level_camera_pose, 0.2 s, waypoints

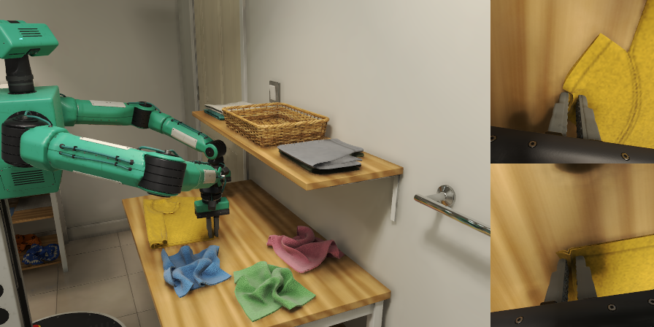R -125 665 1321, 0 100 0, -96 0 -28, 11. L -130 665 1644, 0 100 0, -96 0 -30, 11. Base. Camera 679, -1 30 95, 100 2 0
R469666580500600500404500472011 L467666661500600500404500470011 B500500500

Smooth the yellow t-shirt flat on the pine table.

R468667580500600500404500471008 L467667661499600500404499471009
